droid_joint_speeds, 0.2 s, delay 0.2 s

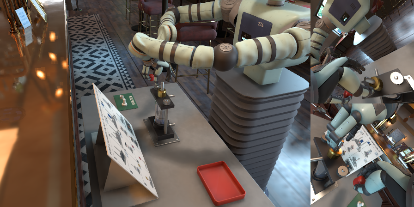R joints 64 53 -64 111 70 -79 79, 493 -113 235, 0 1 -100, 94 34 0, 17, tips 13 26 104, 20 55 105, 5 55 106. L joints 82 12 -56 41 157 -137 -57, 479 -3 268, -1 -1 -100, 91 41 -1, 47, tips 13 -10 104, 20 -69 106, 6 -69 105. Torso joints 351. Base. Camera 783 817 750, -26 -78 -56, -95 31 1

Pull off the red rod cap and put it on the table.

[-0.45, -0.06, -0.06, -0.36, -0.53, 0.59, -0.37, 0.97, 0.001, -0.005, -0.005, 0.000, 0.000, 0.000, 0.000, 0.000, 0.000, -0.06, -0.15, 0.03, -0.28, -0.24, 0.08, -0.30, 0.42, 0.000, 0.000, 0.000, 0.000, 0.000, 0.000, 0.000, 0.000, 0.000, 0.000, 0.000, 0.000, 0.00]
